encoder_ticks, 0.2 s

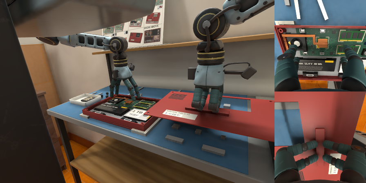R joints 86 56 -125 134 -121 65 86, 287 -181 877, 0 1 -100, -100 0 0, 9, tips 19 -13 108, 19 13 109, -19 13 109, -19 -13 109. L joints 59 54 -91 117 -120 77 -22, 365 186 862, 0 3 -100, 0 -100 -3, 112, tips 18 65 131, 19 -65 132, -19 -65 131, -19 65 131. Torso joints 780. Base. Camera -114 -250 1073, 76 57 -30, 57 -81 -11
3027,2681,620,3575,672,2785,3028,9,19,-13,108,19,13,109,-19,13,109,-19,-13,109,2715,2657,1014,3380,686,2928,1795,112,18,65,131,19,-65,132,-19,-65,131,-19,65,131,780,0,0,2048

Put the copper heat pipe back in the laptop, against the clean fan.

3028,2682,620,3576,671,2785,3029,0,19,2,95,19,-9,87,-19,-9,84,-19,9,85,2720,2649,1023,3365,698,2934,1803,92,18,53,131,19,-54,132,-19,-54,131,-19,52,131,780,0,0,2048
